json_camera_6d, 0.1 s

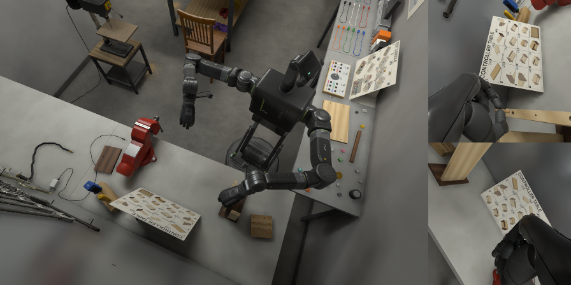R -134 -95 1191, -17 40 90, 0 91 -41, 0, tips 21 44 80, 18 47 124, 6 44 74, -10 40 66, -23 39 60. L 62 285 1041, -4 64 76, 98 -10 14, 0, tips 18 -37 106, 19 -53 108, 6 -45 63, -10 -43 57, -22 -42 51. Base. Camera 1380, -1 -41 -91
{"right": {"position": [-0.134, -0.095, 1.191], "rotation": [0.986, 0.065, 0.153, 0.002, 0.914, -0.406], "gripper": 0.000, "thumb": [0.021, 0.044, 0.080], "index": [0.018, 0.047, 0.124], "middle": [0.006, 0.044, 0.074], "ring": [-0.010, 0.040, 0.066], "little": [-0.023, 0.039, 0.060]}, "left": {"position": [0.062, 0.285, 1.041], "rotation": [-0.170, -0.758, 0.629, 0.985, -0.104, 0.141], "gripper": 0.000, "thumb": [0.018, -0.037, 0.106], "index": [0.019, -0.053, 0.108], "middle": [0.006, -0.045, 0.063], "ring": [-0.010, -0.043, 0.057], "little": [-0.022, -0.042, 0.051]}, "base": [0.000, 0.000, 0.000]}

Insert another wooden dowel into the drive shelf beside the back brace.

{"right": {"position": [-0.134, -0.095, 1.191], "rotation": [0.986, 0.066, 0.154, 0.002, 0.914, -0.406], "gripper": 0.000, "thumb": [0.022, 0.044, 0.081], "index": [0.017, 0.047, 0.125], "middle": [0.006, 0.044, 0.074], "ring": [-0.010, 0.040, 0.066], "little": [-0.022, 0.039, 0.061]}, "left": {"position": [0.063, 0.285, 1.047], "rotation": [-0.167, -0.702, 0.692, 0.985, -0.093, 0.144], "gripper": 0.000, "thumb": [0.019, -0.045, 0.102], "index": [0.020, -0.047, 0.104], "middle": [0.006, -0.045, 0.063], "ring": [-0.010, -0.043, 0.057], "little": [-0.022, -0.042, 0.052]}, "base": [0.000, 0.000, 0.000]}
